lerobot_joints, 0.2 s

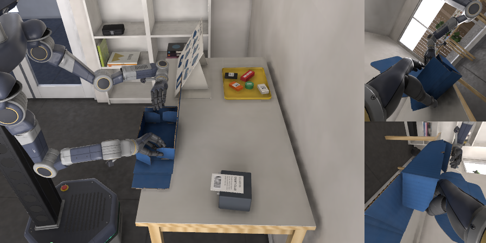R joints -12 10 25 98 43 -66 -117, 555 -171 841, 79 -10 -61, 14 99 2, 0, tips 14 40 123, 20 51 125, 3 52 124, -13 51 122, -28 49 109. L joints 6 51 13 34 67 -108 -114, 564 80 878, 8 -69 -72, 29 71 -65, 96, tips 15 12 123, 21 -105 124, 4 -107 126, -13 -107 121, -28 -104 102. Torso joints 548. Base. Camera 600 -1073 1768, 4 76 -65, 99 -10 -5
{"right_j1.pos": -11.6, "right_j2.pos": 10.1, "right_j3.pos": 24.8, "right_j4.pos": 98.1, "right_j5.pos": 43.3, "right_j6.pos": -66.4, "right_j7.pos": -117.2, "right_grip.pos": 0, "right_thumb_x.pos": 13.9, "right_thumb_y.pos": 39.5, "right_thumb_z.pos": 123.5, "right_index_x.pos": 19.9, "right_index_y.pos": 51.1, "right_index_z.pos": 125.5, "right_middle_x.pos": 3.2, "right_middle_y.pos": 51.6, "right_middle_z.pos": 124.5, "right_ring_x.pos": -13.0, "right_ring_y.pos": 51.3, "right_ring_z.pos": 121.9, "right_little_x.pos": -27.6, "right_little_y.pos": 48.8, "right_little_z.pos": 109.2, "left_j1.pos": 5.9, "left_j2.pos": 51.1, "left_j3.pos": 12.8, "left_j4.pos": 34.5, "left_j5.pos": 67.2, "left_j6.pos": -107.9, "left_j7.pos": -114.3, "left_grip.pos": 100, "left_thumb_x.pos": 14.8, "left_thumb_y.pos": 12.3, "left_thumb_z.pos": 122.8, "left_index_x.pos": 20.8, "left_index_y.pos": -105.5, "left_index_z.pos": 124.3, "left_middle_x.pos": 3.9, "left_middle_y.pos": -106.5, "left_middle_z.pos": 125.6, "left_ring_x.pos": -12.8, "left_ring_y.pos": -107.0, "left_ring_z.pos": 121.3, "left_little_x.pos": -28.0, "left_little_y.pos": -104.5, "left_little_z.pos": 102.2, "t1.pos": 548.0, "forward.pos": 0.0, "left.pos": 0.0, "turn_left.pos": 0.0}

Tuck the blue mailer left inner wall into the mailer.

{"right_j1.pos": -11.7, "right_j2.pos": 9.5, "right_j3.pos": 24.9, "right_j4.pos": 97.3, "right_j5.pos": 44.2, "right_j6.pos": -65.2, "right_j7.pos": -118.0, "right_grip.pos": 1, "right_thumb_x.pos": 19.7, "right_thumb_y.pos": 72.4, "right_thumb_z.pos": 105.7, "right_index_x.pos": 19.4, "right_index_y.pos": 30.4, "right_index_z.pos": 115.5, "right_middle_x.pos": 4.2, "right_middle_y.pos": 44.6, "right_middle_z.pos": 121.1, "right_ring_x.pos": -12.0, "right_ring_y.pos": 46.1, "right_ring_z.pos": 119.8, "right_little_x.pos": -27.6, "right_little_y.pos": 48.4, "right_little_z.pos": 109.2, "left_j1.pos": 4.1, "left_j2.pos": 50.3, "left_j3.pos": 13.3, "left_j4.pos": 38.3, "left_j5.pos": 67.9, "left_j6.pos": -107.7, "left_j7.pos": -111.0, "left_grip.pos": 100, "left_thumb_x.pos": 14.7, "left_thumb_y.pos": 12.4, "left_thumb_z.pos": 122.9, "left_index_x.pos": 20.6, "left_index_y.pos": -105.7, "left_index_z.pos": 124.1, "left_middle_x.pos": 3.9, "left_middle_y.pos": -105.9, "left_middle_z.pos": 125.5, "left_ring_x.pos": -12.7, "left_ring_y.pos": -106.6, "left_ring_z.pos": 121.3, "left_little_x.pos": -28.0, "left_little_y.pos": -104.6, "left_little_z.pos": 102.3, "t1.pos": 547.6, "forward.pos": 0.0, "left.pos": 0.0, "turn_left.pos": 0.0}
